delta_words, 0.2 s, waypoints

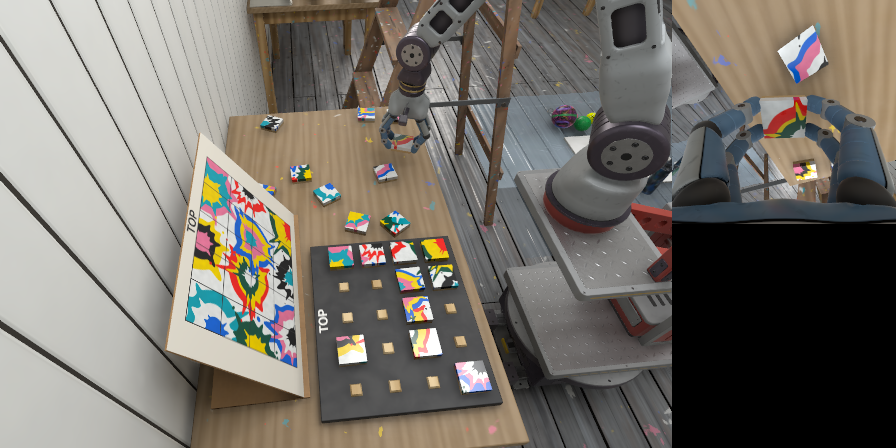R 165 675 811, -1 100 1, -96 -1 27, 45, tips 18 -31 146, 18 30 146, -18 30 146, -18 -31 146. Camera 746, -1 78 63, 100 1 0

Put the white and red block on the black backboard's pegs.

R left 10 up 1 near 67 cw 9 close 15t500509498i500486497m500487497r500514496
